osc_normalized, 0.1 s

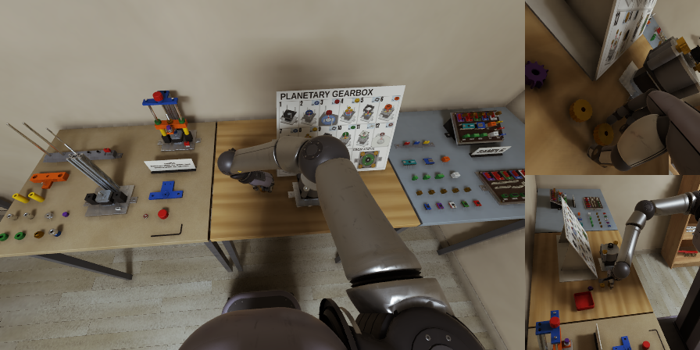R 498 -34 15, 0 0 -100, -1 -100 0, 21, tips 13 16 104, 12 63 106, 6 37 62, -8 34 56. Base. Camera 122 -6 669, 55 -4 -83, -7 -100 0

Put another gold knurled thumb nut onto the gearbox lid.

[0.000, 0.000, 0.000, 0.000, 0.000, 0.000, 0.68, 0.000, 0.000, 0.000, 0.000, 0.000, 0.000, 0.000, 0.000, 0.000, 0.000, 0.000, 0.000, 0.000, 0.000, 0.000]
